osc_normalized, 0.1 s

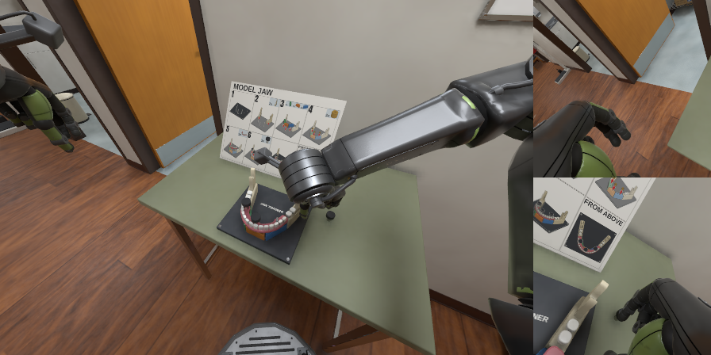R 381 -127 973, 1 1 -100, 72 -70 0, 25, tips 15 19 125, 15 74 125, 7 44 74, -10 40 66, -21 39 59. L 433 370 1156, 1 1 -100, -86 -50 -2, 40, tips 15 -19 125, 24 -74 126, 6 -74 125, -10 -40 66, -22 -39 59. Base. Head -3 44. Camera 104 -2 1353, 72 -3 -70, -5 -100 0

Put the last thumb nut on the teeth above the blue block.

[0.059, -0.138, -0.022, -0.008, -0.010, 0.103, 0.48, 0.000, 0.000, 0.000, 0.000, 0.000, 0.000, 0.000, 0.000, 0.000, 0.000, 0.000, 0.000, 0.000, 0.000, 0.000, 0.000, 0.000, 0.000, 0.000, 0.000, 0.000, 0.17, 0.000, 0.000, 0.000, 0.000, 0.000, 0.000, 0.000, 0.000, 0.000, 0.000, 0.000, 0.000, 0.000, 0.000, 0.000, 0.000, 0.000, 0.000, 0.000, 0.000]
